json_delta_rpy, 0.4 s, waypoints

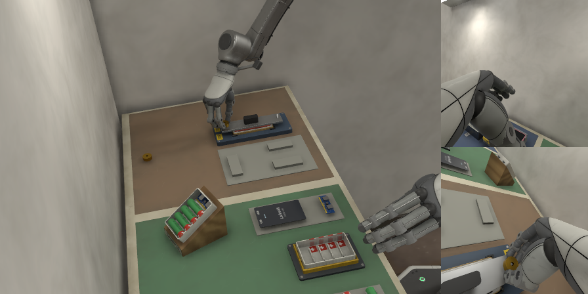R 329 -684 50, -1 1 -100, 98 22 -1, 19, tips 15 30 134, 26 66 135, 7 65 134, -11 46 60. L 610 68 341, 53 -61 -59, -85 -35 -40, 104, tips 9 10 133, 25 -112 135, 7 -113 135, -11 -113 131. Base. Camera 1149 425 944, -48 -66 -58, -76 64 -10

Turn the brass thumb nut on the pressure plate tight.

{"right": {"position": {"x": 0.6, "y": 0.0, "z": -0.4}, "rotation": {"roll": -0.5, "pitch": -0.4, "yaw": -22.3}, "grip": 0.21, "thumb": {"thumb_x": 0.0, "thumb_y": -1.3, "thumb_z": 0.0}, "index": {"index_x": -0.3, "index_y": 1.6, "index_z": 0.1}, "middle": {"middle_x": 0.0, "middle_y": 0.9, "middle_z": -0.1}, "ring": {"ring_x": 0.0, "ring_y": -0.2, "ring_z": 0.3}}, "left": {"position": {"x": 0.8, "y": -0.3, "z": -0.4}, "rotation": {"roll": 0.2, "pitch": 0.1, "yaw": 0.0}}, "base": {"forward": 0.0, "left": 0.1, "turn_left": 0.0}}
